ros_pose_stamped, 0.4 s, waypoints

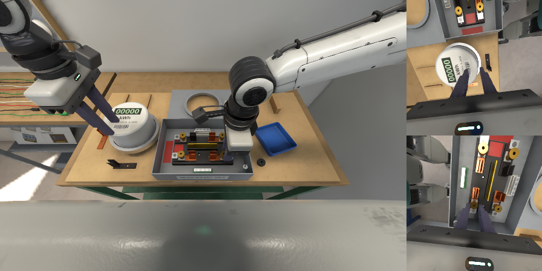R 327 -77 75, -1 0 -100, 100 0 -1, 25. L 373 263 165, 0 0 -100, -100 0 0, 34. Base. Head 0 57. Camera 139 -1 473, 54 0 -84, 0 -100 0
right_pose: {position: {x: 0.3274, y: -0.0774, z: 0.0752}, orientation: {x: -0.706, y: -0.708, z: 0.004, w: 0.002}}
right_gripper: {position: 0.0253}
left_pose: {position: {x: 0.3730, y: 0.2631, z: 0.1646}, orientation: {x: -0.707, y: 0.708, z: -0.001, w: 0.002}}
left_gripper: {position: 0.0336}
base: {forward: 0.0000, left: 0.0000, turn_left: 0.000}
head: {pan: -0.001, tilt: 1.002}

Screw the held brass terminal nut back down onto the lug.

right_pose: {position: {x: 0.3230, y: -0.0580, z: 0.0761}, orientation: {x: -0.707, y: -0.707, z: -0.001, w: 0.000}}
right_gripper: {position: 0.0245}
left_pose: {position: {x: 0.3737, y: 0.2637, z: 0.1642}, orientation: {x: -0.706, y: 0.708, z: -0.001, w: 0.001}}
base: {forward: 0.0001, left: 0.0001, turn_left: 0.000}
head: {pan: -0.002, tilt: 1.000}
